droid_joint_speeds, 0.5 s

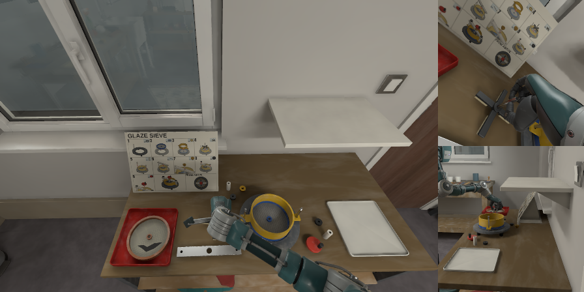R joints 18 23 -57 99 -9 -68 63, 475 -11 86, 7 -1 -100, 100 0 7, 0, tips 18 35 106, 21 55 107, 6 44 71, -10 40 63, -21 39 56. Torso joints 857. Base. Camera 134 -6 821, 70 -3 -71, -4 -100 0

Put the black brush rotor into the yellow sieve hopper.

[0.10, 0.08, 0.07, 0.36, 0.17, -0.34, -0.12, 1.00, -0.001, 0.003, 0.001, 0.000, 0.000, 0.000, 0.000, 0.000, -0.008, 0.000, 0.001, -0.008, -0.001, 0.000, -0.004, 0.001, 0.000, 0.000, 0.000]
